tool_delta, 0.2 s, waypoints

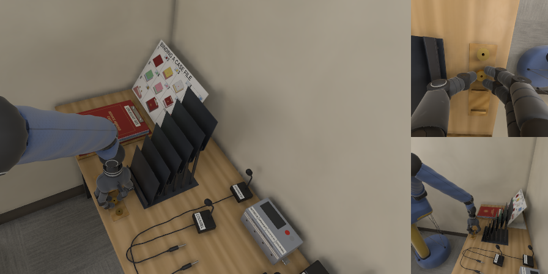R -156 984 546, -1 100 0, -84 -1 -54, 13, tips 0 -17 176, 15 19 178, -15 17 177. Base. Camera 1014, 13 73 67, 98 -18 0

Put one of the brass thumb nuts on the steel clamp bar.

R499500483500500500487t500505499i500494498m500497499
